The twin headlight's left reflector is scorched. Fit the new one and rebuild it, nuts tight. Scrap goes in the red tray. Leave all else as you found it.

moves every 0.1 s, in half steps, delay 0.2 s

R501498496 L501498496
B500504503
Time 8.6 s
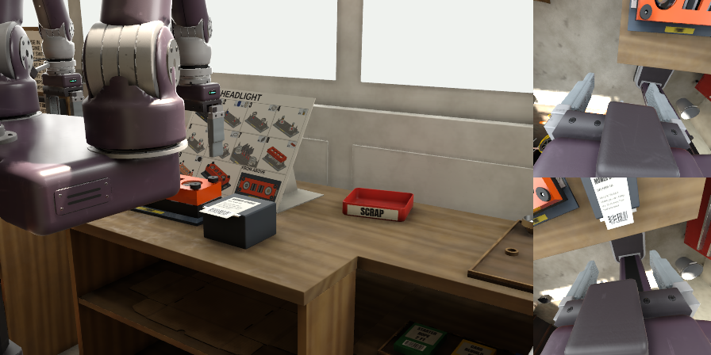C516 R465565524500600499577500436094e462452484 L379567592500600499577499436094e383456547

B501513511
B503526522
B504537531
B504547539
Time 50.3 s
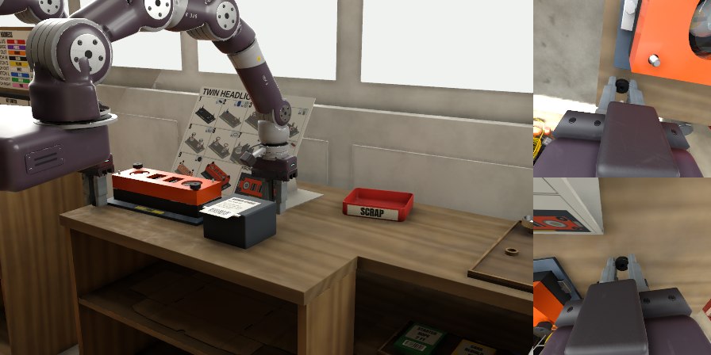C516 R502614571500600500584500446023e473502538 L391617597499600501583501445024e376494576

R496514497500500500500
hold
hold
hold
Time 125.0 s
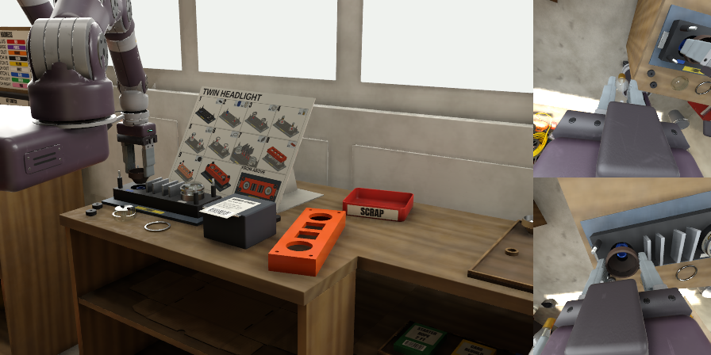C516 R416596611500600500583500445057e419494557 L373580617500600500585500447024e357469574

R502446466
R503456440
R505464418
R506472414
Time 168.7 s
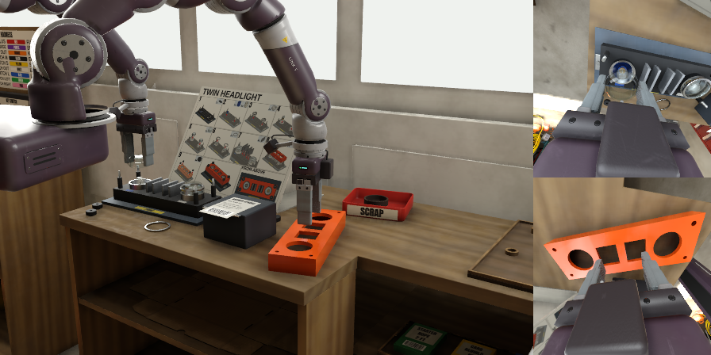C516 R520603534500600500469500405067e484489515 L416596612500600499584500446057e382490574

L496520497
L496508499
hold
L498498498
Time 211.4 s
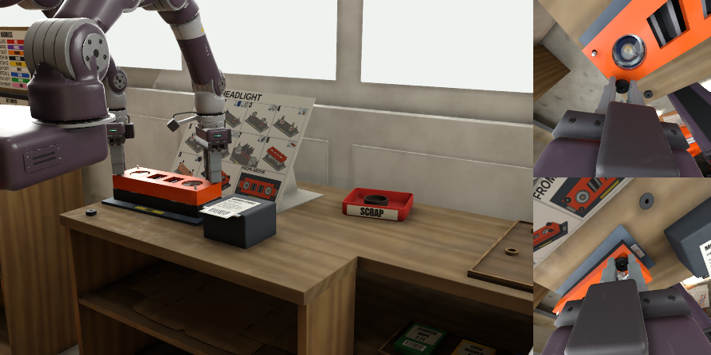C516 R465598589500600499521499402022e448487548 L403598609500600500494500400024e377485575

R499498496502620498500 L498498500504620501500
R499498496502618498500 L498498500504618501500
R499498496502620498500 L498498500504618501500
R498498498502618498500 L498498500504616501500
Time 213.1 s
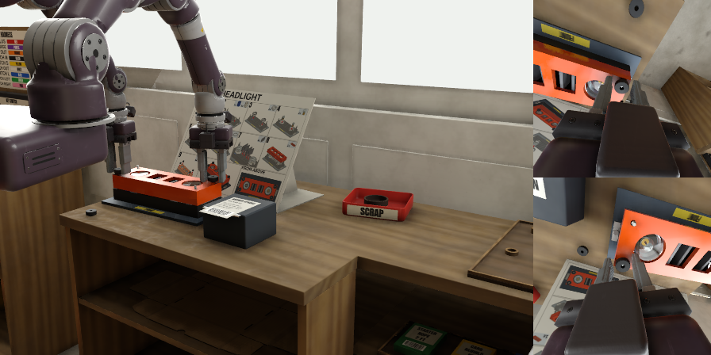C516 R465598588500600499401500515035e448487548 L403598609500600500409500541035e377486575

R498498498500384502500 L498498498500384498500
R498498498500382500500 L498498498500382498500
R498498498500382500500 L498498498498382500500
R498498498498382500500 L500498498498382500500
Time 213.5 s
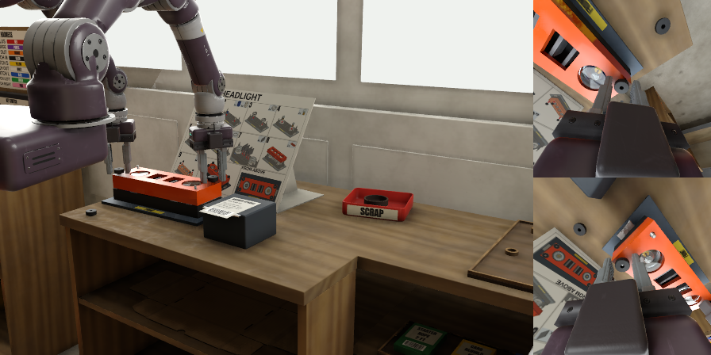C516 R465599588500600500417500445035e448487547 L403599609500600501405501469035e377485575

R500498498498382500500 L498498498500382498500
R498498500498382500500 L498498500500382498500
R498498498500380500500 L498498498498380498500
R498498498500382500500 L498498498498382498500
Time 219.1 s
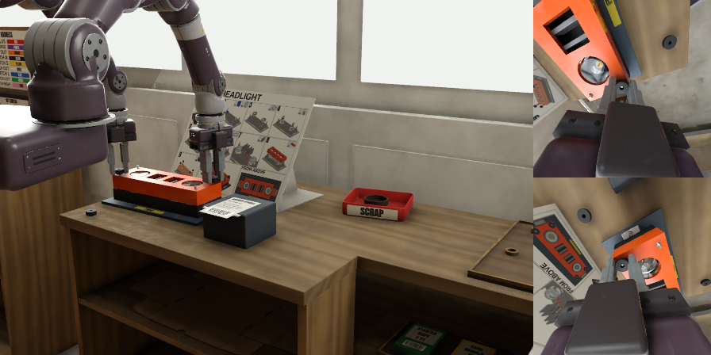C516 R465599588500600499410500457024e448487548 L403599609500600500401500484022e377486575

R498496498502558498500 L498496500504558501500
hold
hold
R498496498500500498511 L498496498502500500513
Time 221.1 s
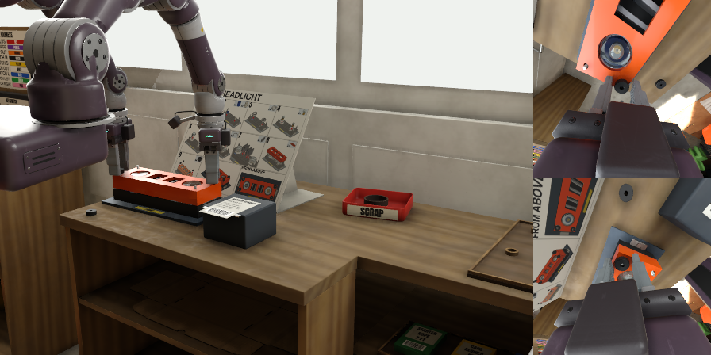C516 R465598588500600500525500403035e448487548 L404598609500600501498501400035e377485575

R500498498500382500500 L498498498498382500500
R498498498498382500500 L498498498500382498500
R498498498498382500500 L498498498500382498500
R498498498500380500500 L498498498498380498500
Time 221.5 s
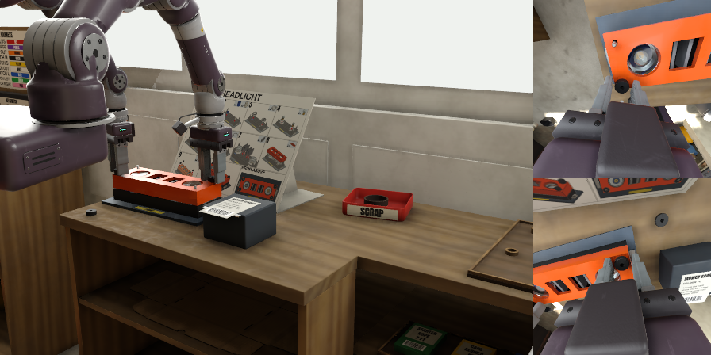C516 R465598588500600500591500459035e448487548 L403598609500600500576500435035e377485575

R498498498500382500500 L498498500498380498500
R498498500498382500500 L498498500500382498500
R498498500498382500500 L498498498500382500500
R498498498500382500500 L498500498498382498500
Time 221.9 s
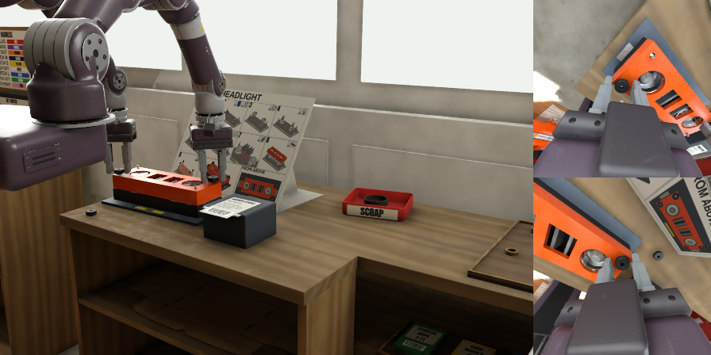C516 R465598588500600500589500545035e448487548 L403598610500600501598500520035e377485575

R500498498500382500500 L498500498498382498500
R500498498500382500500 L498498498500382498500
R498498498500382500500 L500498498500382498500
R498498498500382500500 L498498498500382498500
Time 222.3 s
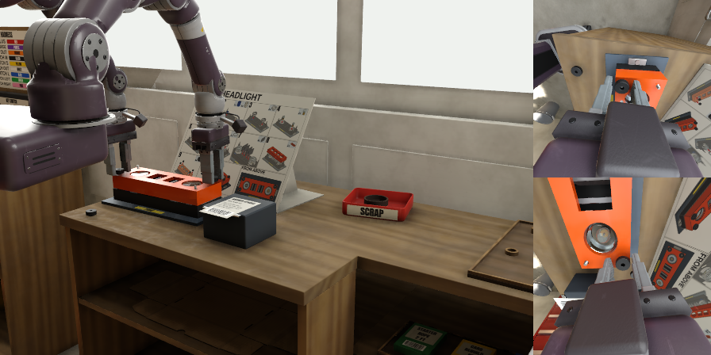C516 R465598588500600499520501598035e449487548 L403599609500600500546500589035e377486575

R498498498500382500500 L498498500498382498500
R498498500500382500500 L498498500498382498500
R498498500500416500500 L498498498500416500500
R498498498500464498500 L498498498500464500500
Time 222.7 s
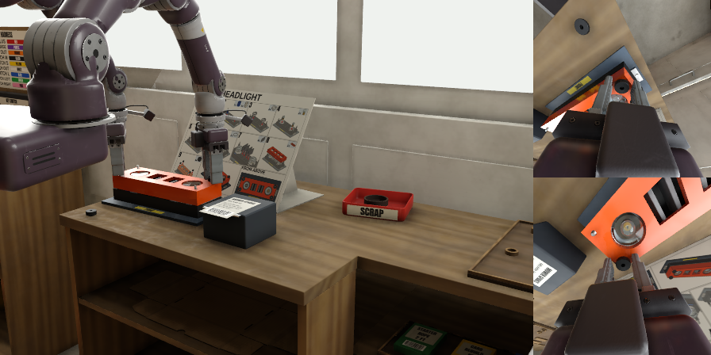C516 R465598588500600499437500577035e449487548 L403598609501600500460500592035e377486575

hold
hold
R498498498500502500465 L498498498500502500465
hold
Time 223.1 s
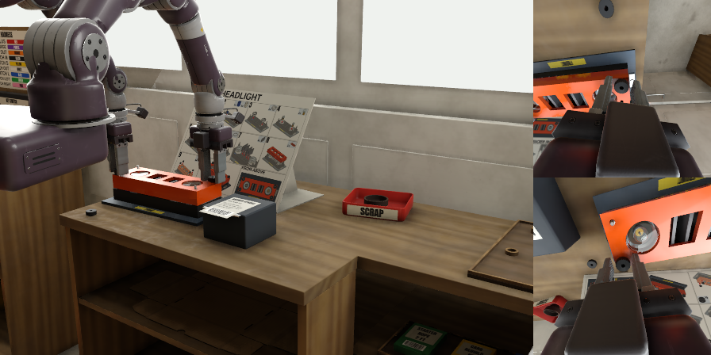C516 R465598588501600500418501557035e448487548 L403598609500600500437500577035e377486575

hold
hold
R500498498500502500500
R500498498500534500500 L498498500502534500500
R500498498500580500500 L498498500502580502500
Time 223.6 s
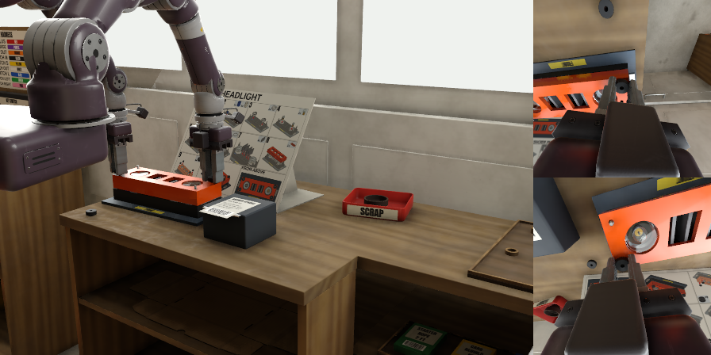C516 R465598589501600500419501558023e448487548 L403598609500600500437500578024e377486575

R500498498500608500500 L498498500502606502500
R500498498502614500500 L498498498502612502500
R501500496502614500500 L498498498502614502500
R501498496502614500500 L498498498502612500500
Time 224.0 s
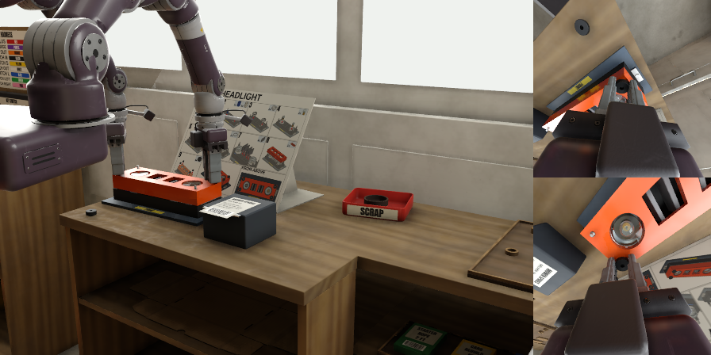C516 R465598589500600499477501597023e448487548 L403598609500600500503500600024e377486575

R501498496500614498500 L498498498502612500500
R501498496500614498500 L498498498504614501500
R501498496502616500500 L498498498504614501500
R501498496502614500500 L498498498502612500500
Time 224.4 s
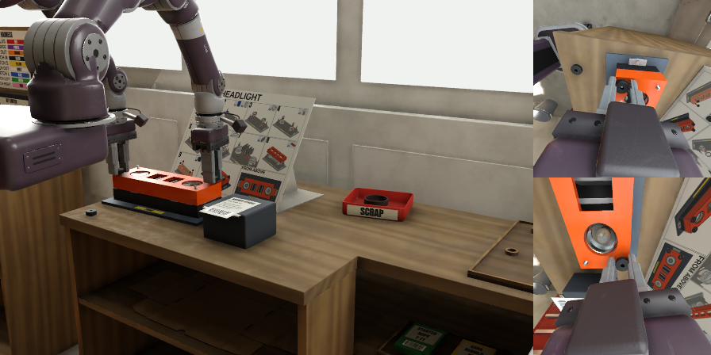C516 R465598589500600499558500581023e448487548 L403599609500600500578500562024e377486575

R501500496500616500500 L498498498502614500500
R499500496500616500500 L498498498502614502500
R499500496500614500500 L498498498502612502500
R499500496500616500500 L498498498502614502500
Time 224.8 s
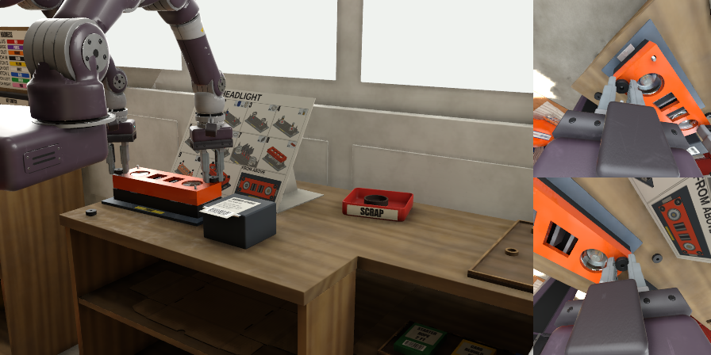C516 R465599589500600500600500509023e448487548 L403599610500600500598500483024e377486575

R499500496500616500500 L498498498502614502500
R499500496500616500500 L498498498502614502500
R499500496500614500500 L496498497502612502500
R499500496502614500500 L496498497504614503500
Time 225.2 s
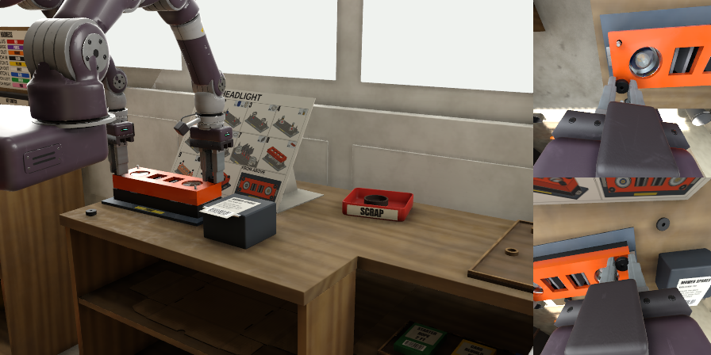C516 R465599589500600499571499430023e448487548 L404599609501600500551499414024e377486575

R499500496502612498500 L496498497504614503500
R499500496502614498500 L496498497504614503500
R499500496502614500500 L496498499504612503500
R499500496502614500500 L498498500504614503500
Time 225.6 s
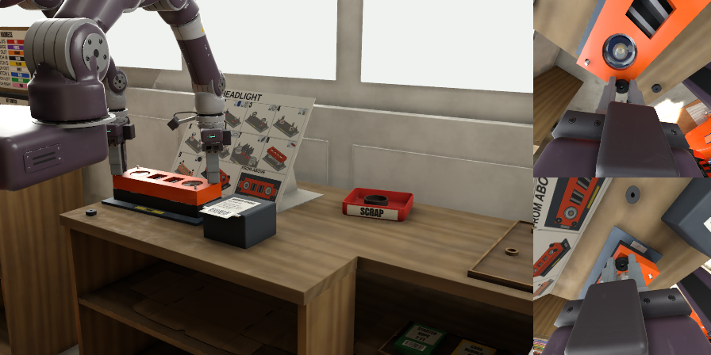C516 R465599589501600499493500400023e448487548 L404599609500600500468500405024e377486575

R499500496500594500500 L498498500504596501500
R498500498500570500500 L498498500502570500500
R498500498500556500500 L498498500502554500500
R498500498500552498500 L498498500502550500500
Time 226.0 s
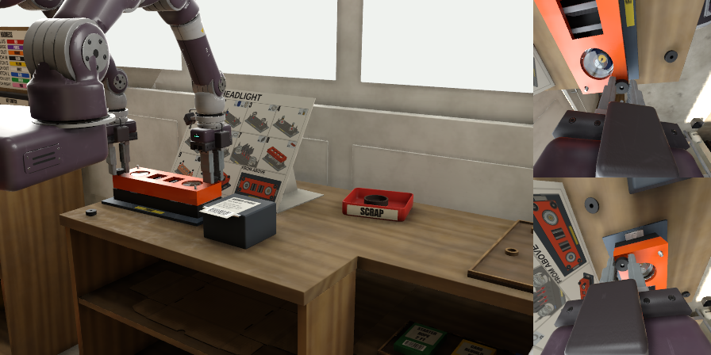C516 R465599589500600500430500428023e449487548 L403599609500600500414500448024e377486575

R498500498500552498500 L498498500502552500500
R498500498500552498500 L498498500502550500500
R498500498500554498500 L498498500502550500500
R498498498500554498500 L498498500502550500500
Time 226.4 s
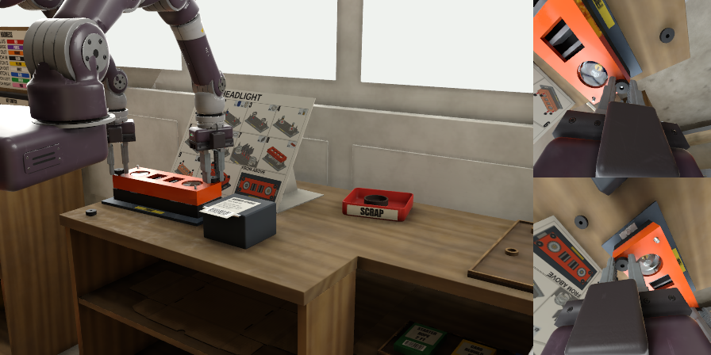C516 R465599588500600499411500454023e448487548 L403599609500600500402500480024e377486575

R498498498502538500500 L498498500502536500500
R498498498502518500500
L498498500500504500500
hold
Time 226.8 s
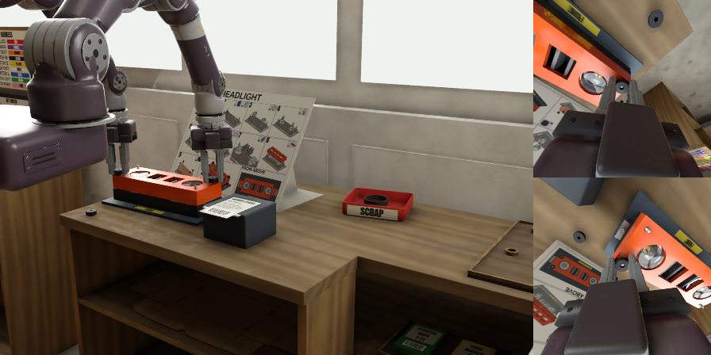C516 R465599588500600500401500483024e448487547 L403599609500600501400500509024e377486575

hold
L498498500500518500500
L498498500500536500500
L498498500502544500500
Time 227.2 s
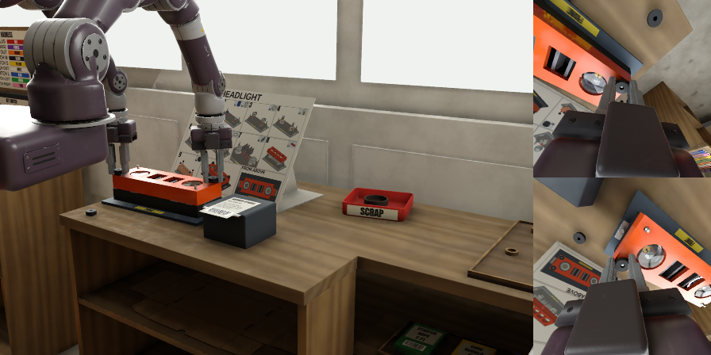C516 R465599588500600500401500484024e448487547 L403599609500600500401500515024e377486575

L498498500502542500500
L498498500500526500500
L498498498500510500500
hold
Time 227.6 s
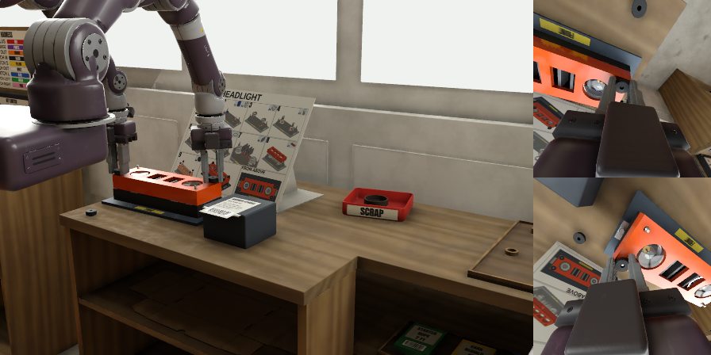C516 R465599588500600500401500484024e448487547 L403599609500600501408500540024e377486575

hold
L498498498500500500512
hold
hold
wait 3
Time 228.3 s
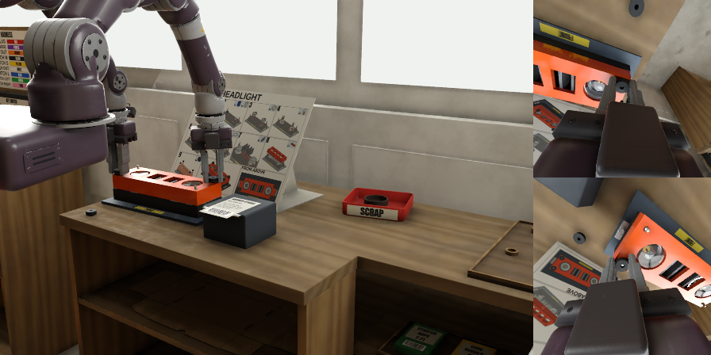C516 R465599588500600500401500484024e448487547 L403599610500600501409500542023e377486575

hold
hold
L498498498500480500500
L498498498500442500500
L498498498500416498500
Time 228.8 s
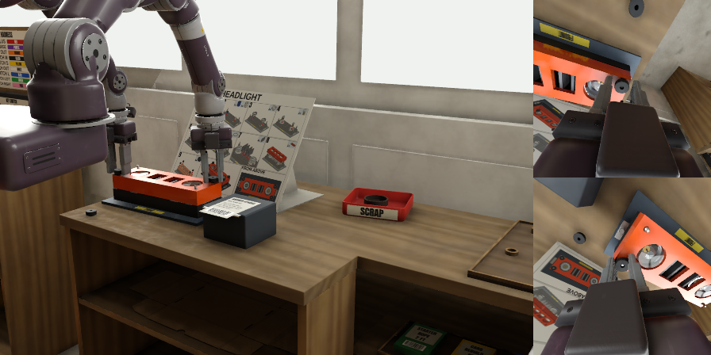C516 R465599588500600500401500484024e448487547 L403599609500600501407500536035e377486575

L498498500500408498500
L498498500498426500500
L498498498498466500500
L498500498500492500500
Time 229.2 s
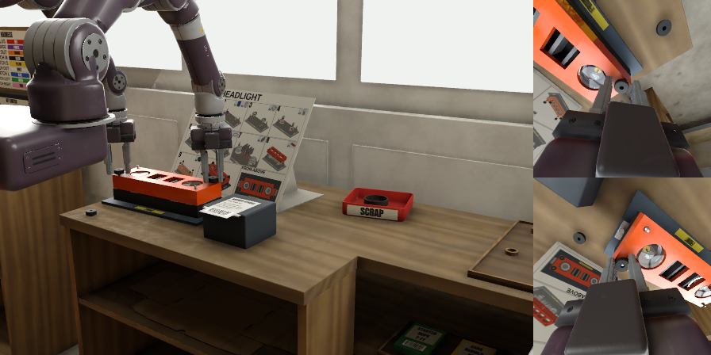C516 R465599588500600500401500484024e448487547 L403599609500600500403500476035e377486575

hold
hold
L498498498500502500465
hold
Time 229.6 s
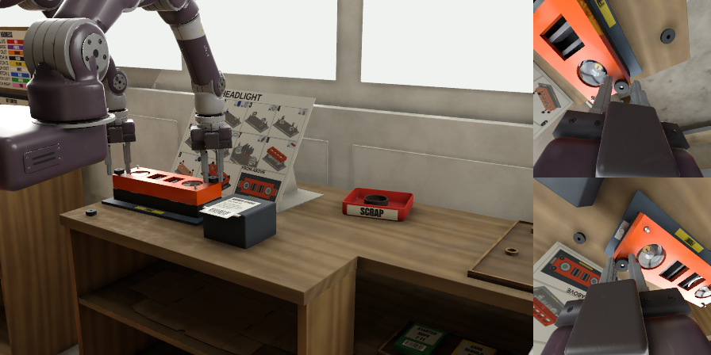C516 R465599588500600500401500484024e448487547 L403599609500600500404500473035e377486575

hold
hold
hold
hold
hold
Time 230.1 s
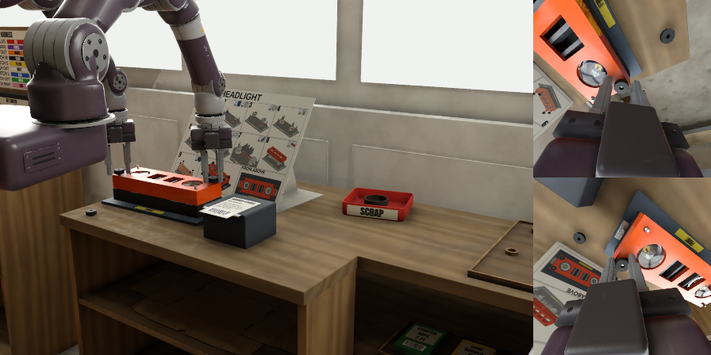C516 R465599588500600500401500484024e448487547 L403599609500600500404500473023e377486575

hold
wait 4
L498498500500520500500
L498498500502540500500
L498498498502548500500
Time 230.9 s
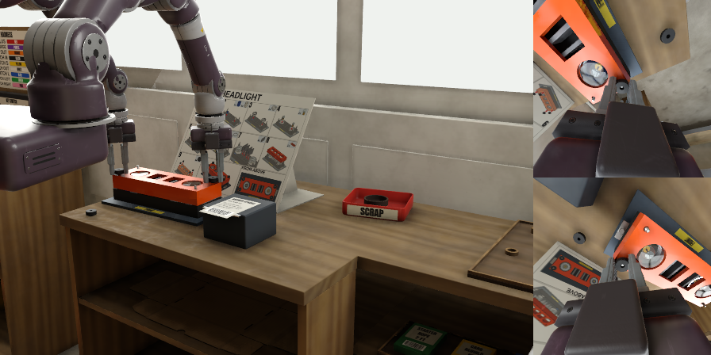C516 R465599588500600500401500484024e448487547 L403599609500600500402500479023e377486575

L498498498500548500500
L498498498500548500500
L498498498500550500500
L498498498500550500500
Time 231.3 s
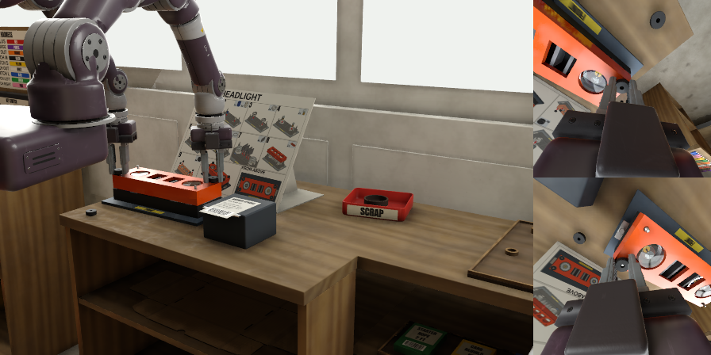C516 R465599588500600500401500484024e448487547 L403599609500600500400500509022e377486575

L498498498500546500500
L498496498500530500500
hold
hold
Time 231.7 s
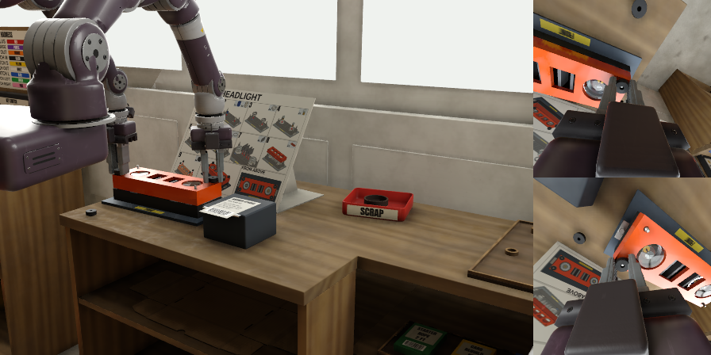C516 R465599588500600500401500484024e448487547 L403599609500600500409500541023e377486575

hold
hold
L498498500500504500513
hold
L498498498
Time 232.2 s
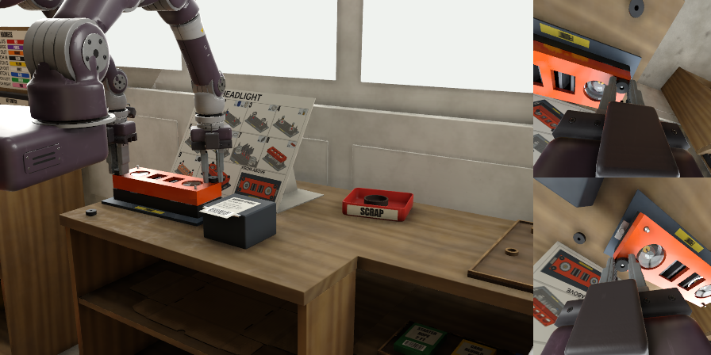C516 R465599588500600500401500484024e448487547 L403599609500600500409500542036e377486575

hold
L498498498500478500500
L498498498500442498500
L498498498500418498500
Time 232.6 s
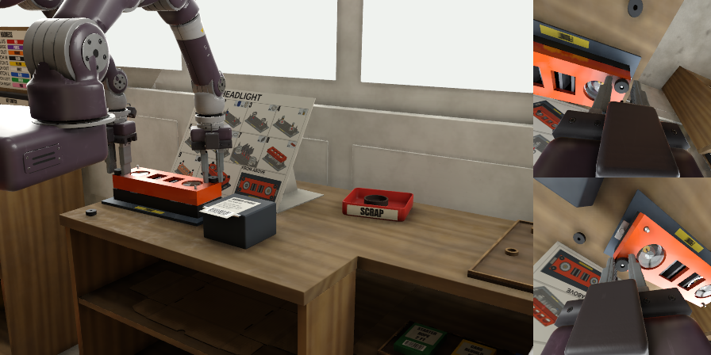C516 R465599588500600500401500484024e448487547 L403599609500600500407500537036e377486575

L498498498500408500500
L500498498500408500500
L500498498500410500500
L498498500500430500500
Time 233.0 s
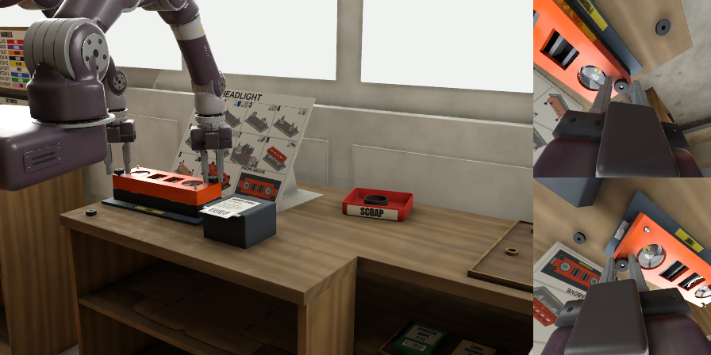C516 R465599588500600500401500484024e448487547 L403599609500600501402500481036e377486575

L498498500500466498500
hold
L498498498500500500500
hold
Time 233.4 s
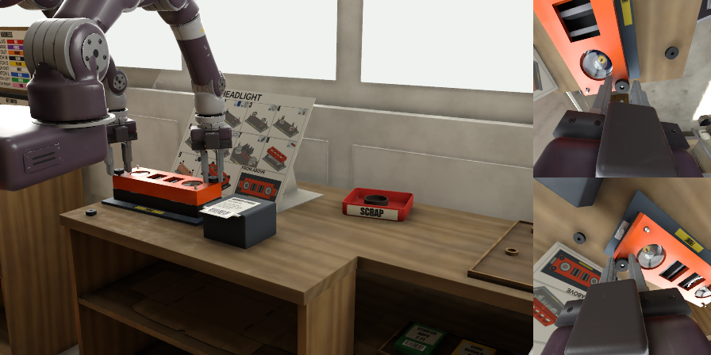C516 R465599588500600500401500484024e448487547 L403599609500600501417501444036e377486575

hold
L498498498500500500465
hold
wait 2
L498498498500510500500
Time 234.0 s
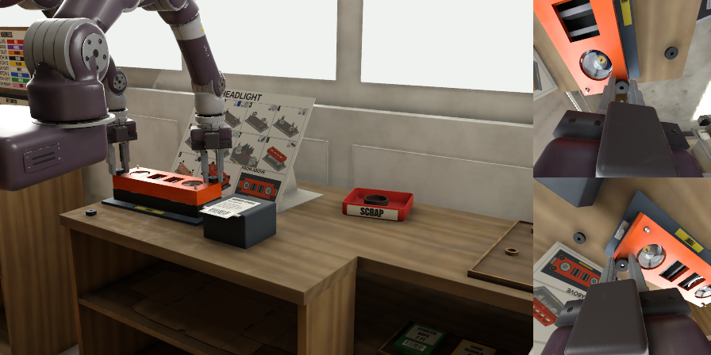C516 R465599588500600500401500484024e448487547 L403599609500600501417500444023e377486575

L498498498500528500500
L498498500500542500500
L498498500500544500500
L498498498502534500500
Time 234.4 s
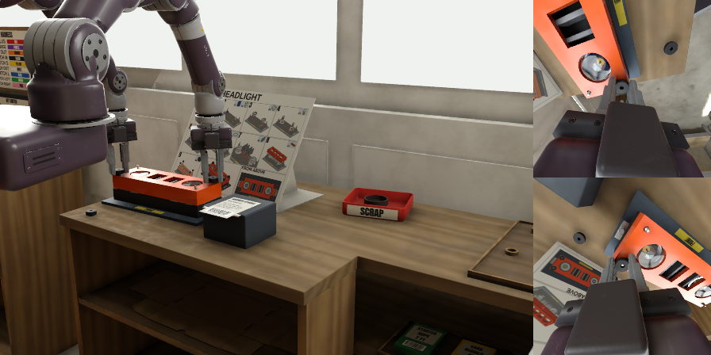C516 R465599588500600500401500484024e448487547 L403599609500600500409500460023e377486575

L498498498502520500500
L498498498500510500500
hold
hold
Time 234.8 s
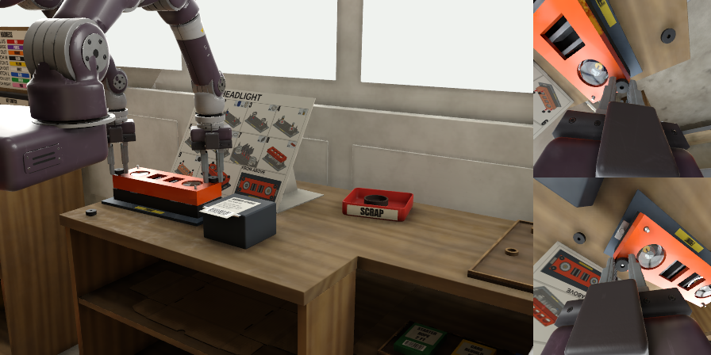C516 R465599588500600500401500484024e448487547 L403599610500600501404500473023e377486575

R498498500500500500519 L498498498500504500520
hold
hold
hold
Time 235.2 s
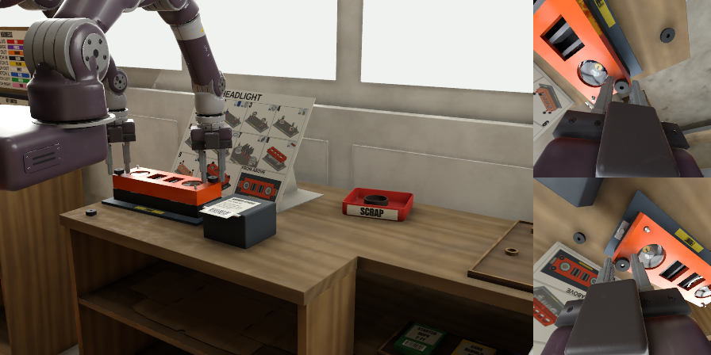C516 R465599588500600500401500484043e448487548 L403599609500600500403500474043e377486575

R500490498 L498490498500498498500
R500476498500496500500 L498472498500490498500
R507470495500476500500 L494462489500466500500
R518480491500444500500 L487466473500432500500
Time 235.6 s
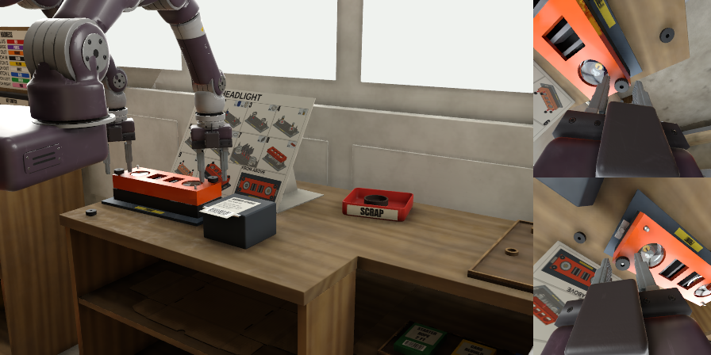C516 R465596589500600500401500483043e448485547 L403596609500600500404501471043e376484574

R530492489500420500500 L481480460500412500500
R537502488500410498500 L476496453498402500500
R537510488500410498500 L474510453498402500500
R534514490498410500500 L474518453498402500500
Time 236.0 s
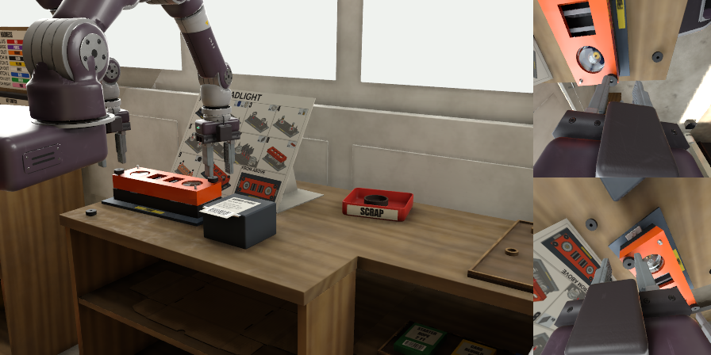C516 R471594587500600500424500435043e452484545 L400592602500600501438501422043e375477570

R534514490498408500500 L476524455498402500500
R534514490500408500500 L477526457498402500500
R534518490500408500500 L477530457498402500500
R532520490500408498500 L479534460498402500500
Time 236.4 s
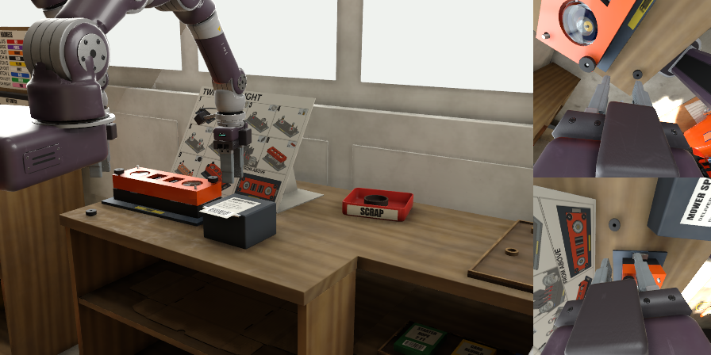C516 R479598585500600500482500402043e457488545 L395597593500600500506500400043e375477568

R528522491500410498500 L484536467498406498500
R528524491500410500500 L486538475500412498500
R524524492500414500500 L489534484500432500500
R518526493500422498500 L496526491500458500500
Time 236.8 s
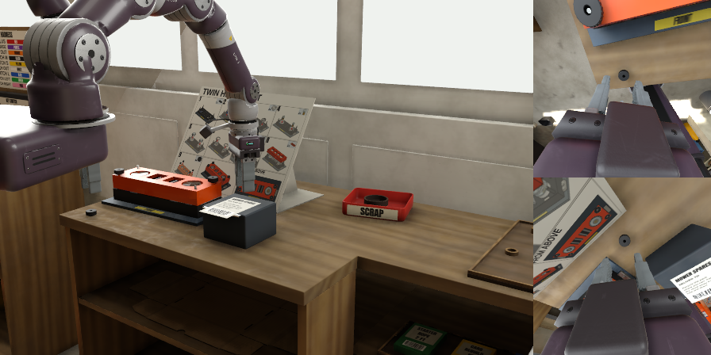C516 R485602584500600500541500409043e460492544 L392604586500600500564500423043e375480568

R509522496500442498500 L499514496500480500500
R503518496500464498500 L498504500
R500510500500484498500
hold
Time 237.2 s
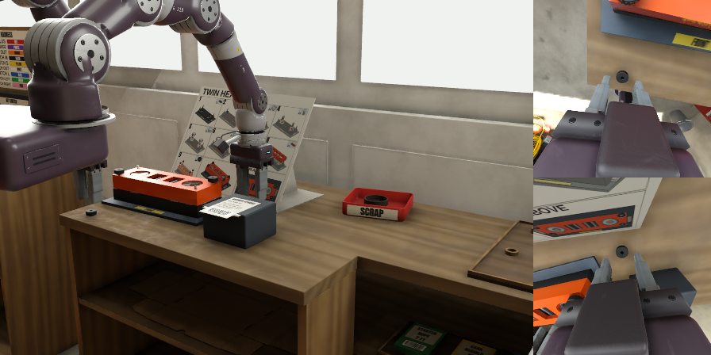C516 R489609583500600500582500443043e464498544 L391609585500600500583500444043e377484569

R496498497500500500500
hold
hold
R500512500500500500500 L499514496
